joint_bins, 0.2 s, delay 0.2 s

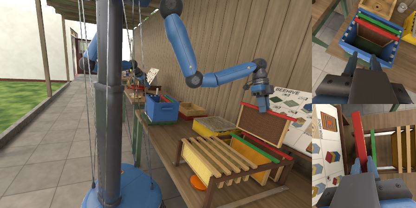R joints 55 21 94 -21 -101 54, 309 -682 1042, -17 -37 -92, -90 43 -1, 19. L joints -15 -37 137 0 -59 0, 343 144 1009, 62 -17 -76, -26 -97 0, 36. Torso joints 809. Base. Camera -563 -690 1227, 75 59 -29, 64 -76 9

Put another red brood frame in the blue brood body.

110 107 160 138 127 98 1 126 128 128 126 128 130 97 128 128 128 128
